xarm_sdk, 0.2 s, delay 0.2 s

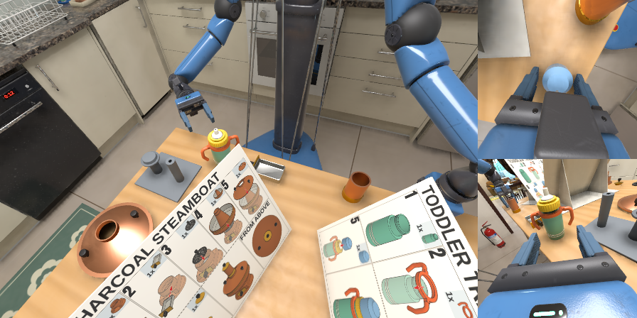R 405 -149 92, 55 82 -18, 83 -56 0, 73. L 417 511 25, 6 -25 -97, -97 -23 0, 71. Base. Camera 834 300 630, -50 -37 -79, -48 87 -10
right.set_servo_cartesian([404.5, -149.5, 91.6, 179.8, -79.7, 56.2])
right.set_gripper_position(659)
left.set_servo_cartesian([417.1, 510.9, 25.2, 179.9, -14.9, -76.7])
left.set_gripper_position(644)
base.move(0.0, 0.0, 0.0)

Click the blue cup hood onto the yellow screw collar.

left.set_servo_cartesian([416.9, 510.7, 25.1, 179.9, -14.9, -76.7])
left.set_gripper_position(427)
base.move(0.0, 0.1, 0.0)
